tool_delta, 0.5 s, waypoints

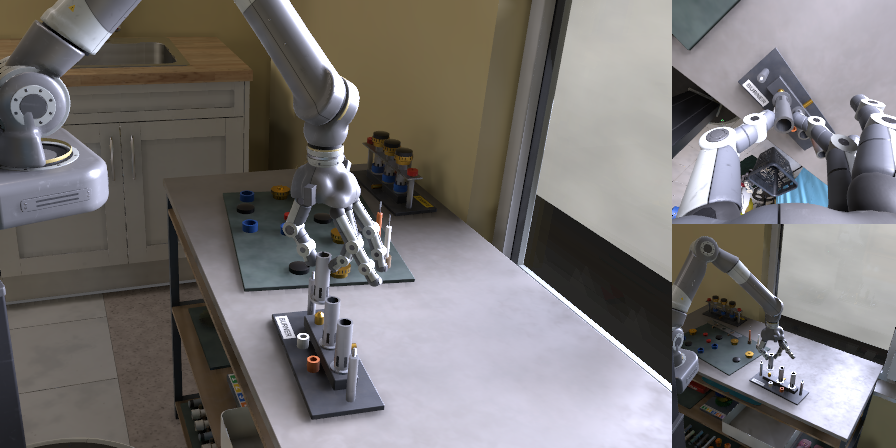R 15 593 1150, 4 100 -2, 91 -4 -41, 19, tips 0 -23 175, 30 95 176, 0 19 177, -30 106 172. Base. Camera 759, 3 42 91, 100 -6 0

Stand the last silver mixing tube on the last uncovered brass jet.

R500499516499500500485t500513495i500500500m500480492r500502499 B500500500
